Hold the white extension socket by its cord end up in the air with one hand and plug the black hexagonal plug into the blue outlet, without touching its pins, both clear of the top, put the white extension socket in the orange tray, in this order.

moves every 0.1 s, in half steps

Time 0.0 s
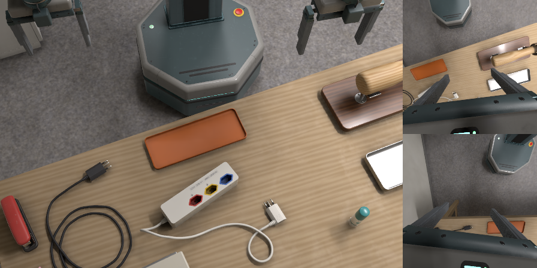C564 R418745430500600500598500521128e365691495 L577729421500600500598500521128e611674498

R503498503 L501498504
hold
R506498503499502499500
R511500500500504497500
R520502500500506494500
R528504497500508492500
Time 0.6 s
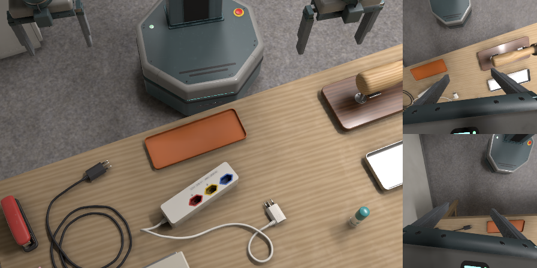C564 R419745429502600500598498519128e365691495 L577729421500600500598500521128e611674498

R537506497500512489500
R545506496501516484500
R555508495501518482500
R564508495502522477500
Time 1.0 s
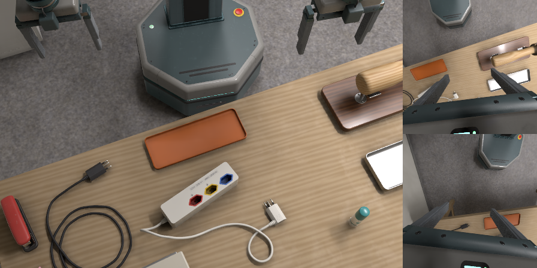C564 R426747428509600500599491511128e366692493 L577729421500600500598500521128e611674498

R573508493502524475500
R581508494505528472500
R588506493508532469500
R596504493511536466500
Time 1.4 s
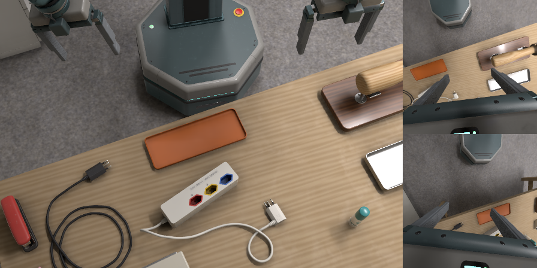C564 R438748427524597500597476495128e367694491 L577729421500600500598500521128e611674498

R603500491514540463500e514530477
R609496491518542459500e512532479
R612492491522546457500e512536479
R614486491528548454500e515538476
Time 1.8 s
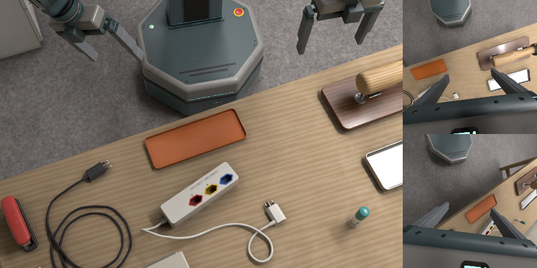C564 R455749425544590501586458470128e369699488 L577729421500600500598500521128e611674498

R616480490532552453500e515542476
R617474488537554450500
R616468484544556448500
R613460478550558445500
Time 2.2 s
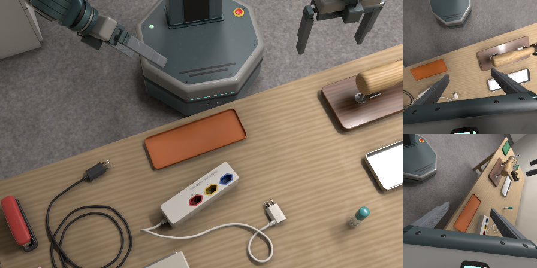C564 R474745422567574500559447438128e371705484 L577729421500600500598500521128e611674498

R607454473557558444500e518550478
R600450466564560442500e517560480
R591446460573560439500e519564480
R580444452578560436500e517562483 Le494506494
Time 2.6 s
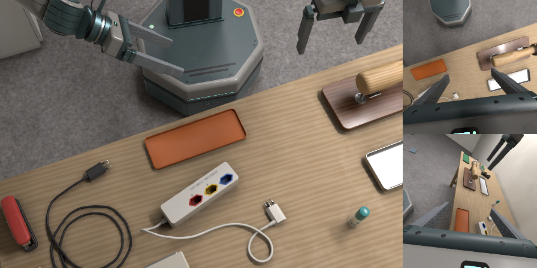C564 R491738417586550496518463409128e374712481 L577729421500600500598500521128e611674498

R566444444584560436500e515562487
R551446433589558433500e518566487
R541444420596558429500e524568484
R541434400602556423500e538564475
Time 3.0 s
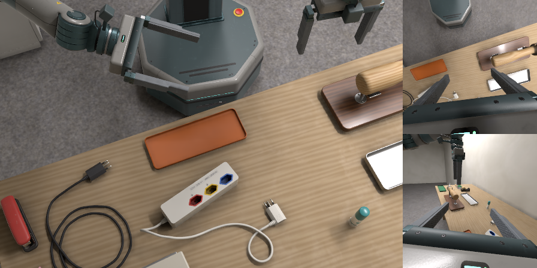C564 R501729406596521483480513403128e376722479 L577729421500600500598500521128e611675498

R545422379599554421500e552542464
R550416365595550422500e571524449
R551426358592548425500e582510443
R547444356592548431500
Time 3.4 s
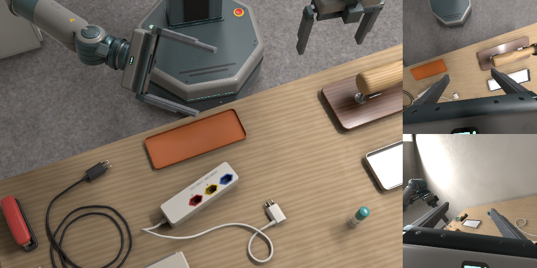C564 R508717385591495459475571434128e386726472 L577729421500600500598500521128e611675498

R541472359594548435500
R537500369595548439500 L500498503
R536528382597546443500
R539552399600546446500e604490453
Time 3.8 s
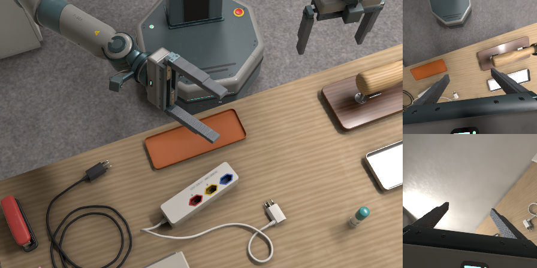C564 R514715363575494434496599487128e400725464 L577729421500600500598500521128e611675498

R541576417600546452500e605488457
R544598443603546457500
R546612470601546464500
R547618495600546469500
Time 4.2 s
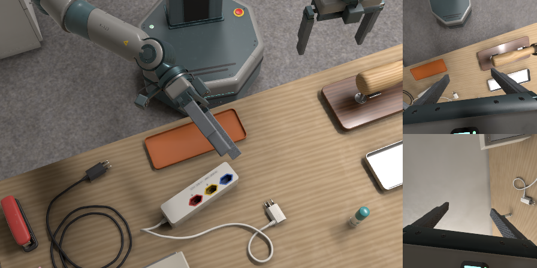C564 R521730350558519420526588540128e416723458 L577729420500600500598500521128e611674498

R547622518600546471500e606474474
R534616531598552467500e597474480
R513598529591556463500e585478484
R492578520579562459500e565482490
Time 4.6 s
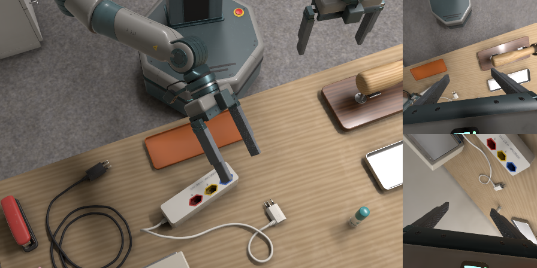C564 R527749353543553427556549567128e430719455 L577729421500600500598500521128e611674498

R476558510564564459500e551490493
R472548506556566459500e544490495
R472542506550566462500e541498498
R472538509547564462500e537494497
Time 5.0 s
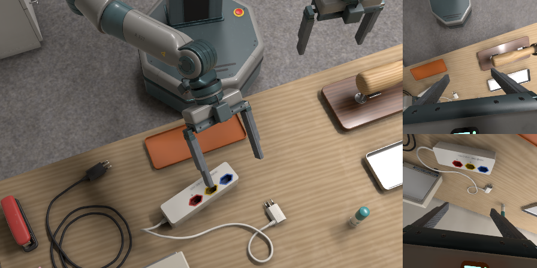C564 R523759354532568434585510551128e436717454 L577729420500600500598500521128e611674498

R473536513545564465500e534498499
R475534515540564467500e537498497
R476530516538562470500e535498498 Le493506493
R479528519536560471500e534494497
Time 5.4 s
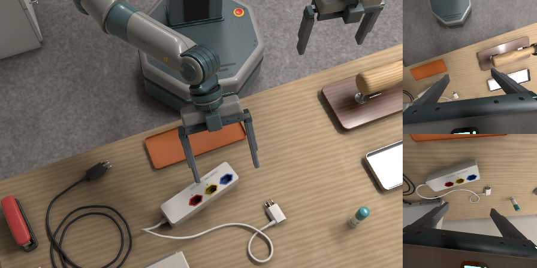C564 R519765356524578442597483517128e440717453 L577729420500600500598500521128e611674498

R481526520534558474500e532494498
R482522522532556475500
R483518523529554478500
R486518523528552480500
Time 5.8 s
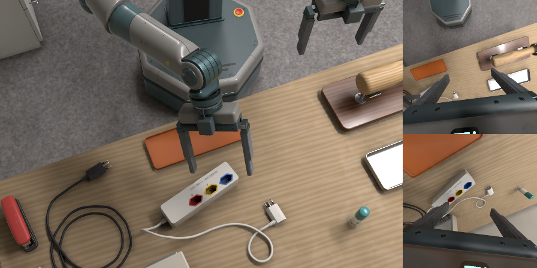C564 R516769359518585451593469480128e444716453 L577729421500600500598500521128e611675498

R486516523525550483500e533498501 Le493506493
R488514521524546484500e530496501
R489510520521544487500e528494502
R490510521520540488500e530496501
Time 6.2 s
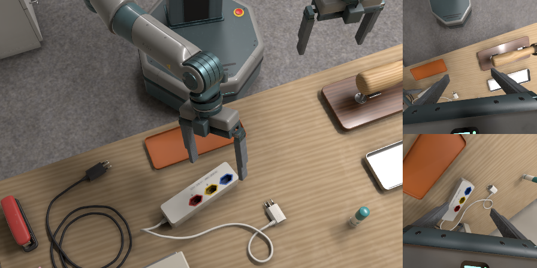C564 R514772362514590458580465452128e447715453 L577729420500600500598500521128e611675498

R493508521518536490500
R492506520517532491500
R493506519513528493500
R493504516511526494500
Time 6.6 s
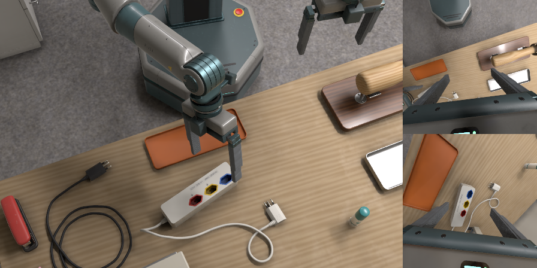C564 R513773365512593465567466434128e449714453 L577729421500600500598500521128e611675498

R496504513508522494500
R497502511507518496500
R497500511506514497500
R497500509504510499500
